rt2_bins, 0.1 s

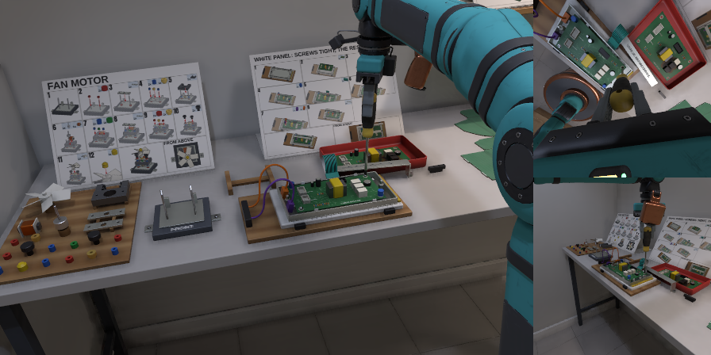R 688 118 216, 1 4 -100, 95 -32 0, 31. Camera -210 266 566, 86 9 -50, 5 -100 -8

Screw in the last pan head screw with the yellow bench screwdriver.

0 128 128 128 128 128 118 255
